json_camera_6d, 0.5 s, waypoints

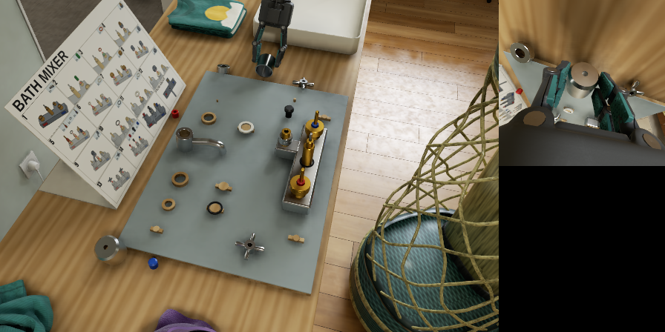R 49 -296 1187, -18 89 43, 97 24 -10, 48. Camera 797, 0 -63 -78
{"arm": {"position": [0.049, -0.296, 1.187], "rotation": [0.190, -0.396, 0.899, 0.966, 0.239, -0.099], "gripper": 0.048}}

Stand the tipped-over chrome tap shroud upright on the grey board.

{"arm": {"position": [0.037, -0.290, 1.175], "rotation": [0.020, -0.681, 0.732, 0.982, 0.151, 0.114], "gripper": 0.039}}
